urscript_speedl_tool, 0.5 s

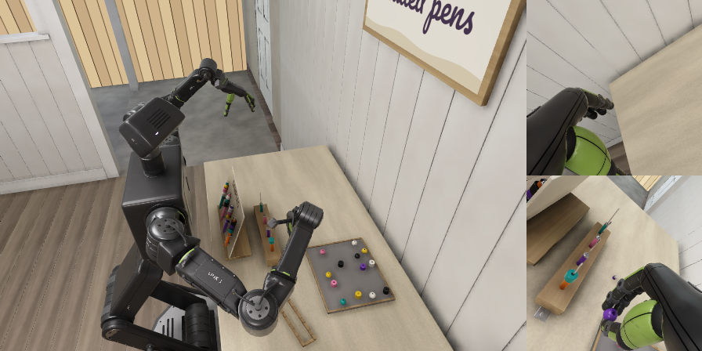R 65 882 789, 1 100 0, -18 0 98, 9, tips 15 34 124, 24 57 125, 6 60 125, -10 42 57, -22 42 51. L -133 687 1325, 0 100 0, -95 0 -30, 96, tips 15 12 123, 21 -106 124, 4 -106 125, -13 -107 122, -28 -104 102. Base. Camera 1035, -3 62 79, 100 5 0

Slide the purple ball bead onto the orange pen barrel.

speedl(in_tool([0.120, 0.087, -0.051, 0.00, 0.00, 0.00]), a=5) # right
rq_move(255) # right
set_thumb([0.000, -0.003, 0.002]) # right
set_index([0.000, 0.002, 0.000]) # right
set_middle([0.000, 0.000, 0.000]) # right
set_ring([0.000, 0.000, 0.002]) # right
set_little([0.001, -0.002, 0.002]) # right
speedl(in_tool([-0.001, 0.000, 0.000, 0.00, 0.00, 0.00]), a=5) # left
rq_move(0) # left
set_thumb([0.000, 0.000, 0.000]) # left
set_index([0.000, 0.000, 0.000]) # left
set_middle([0.000, 0.000, 0.000]) # left
set_ring([0.000, 0.000, 0.000]) # left
set_little([0.000, 0.000, 0.000]) # left
set_base([0.000, 0.000, 0.000])
